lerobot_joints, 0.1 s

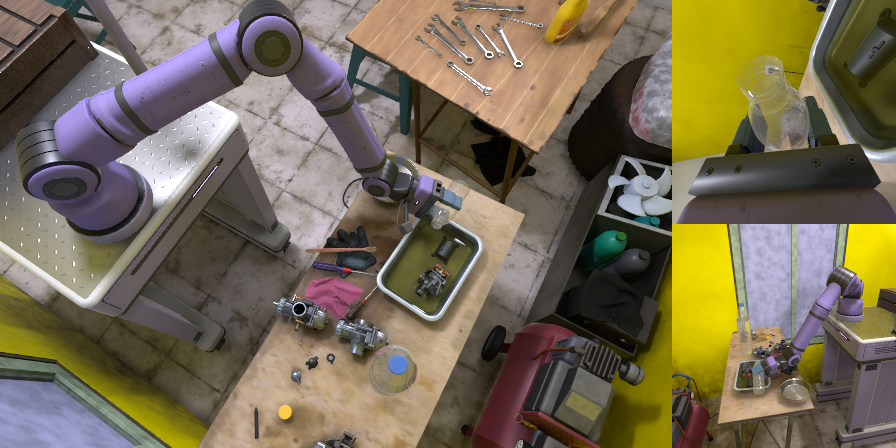R joints -55 70 -25 92 34 -45 -98, 910 347 118, 94 18 -29, -21 -35 -91, 48. Camera 939 -145 1099, -24 30 -92, 86 51 -5
{"j1.pos": -55.1, "j2.pos": 70.5, "j3.pos": -24.9, "j4.pos": 92.4, "j5.pos": 34.2, "j6.pos": -44.6, "j7.pos": -97.9, "grip.pos": 51}

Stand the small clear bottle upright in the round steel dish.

{"j1.pos": -57.5, "j2.pos": 70.4, "j3.pos": -27.1, "j4.pos": 95.2, "j5.pos": 30.2, "j6.pos": -47.5, "j7.pos": -100.3, "grip.pos": 48}
